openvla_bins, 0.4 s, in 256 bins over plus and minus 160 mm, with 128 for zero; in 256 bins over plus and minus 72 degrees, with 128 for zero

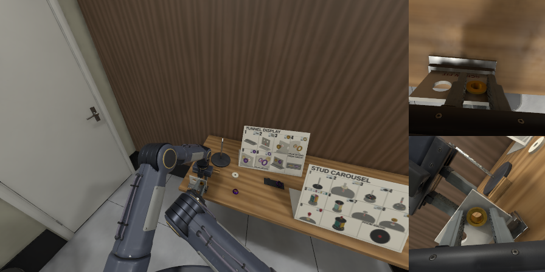R -19 289 811, 34 -55 76, 62 74 26, 36. L -10 270 832, -1 83 56, 94 20 -28, 29. Base. Camera 774, 0 -81 -59

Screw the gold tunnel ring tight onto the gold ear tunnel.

128 128 128 122 137 115 83 128 128 128 128 128 128 1 128 128 128
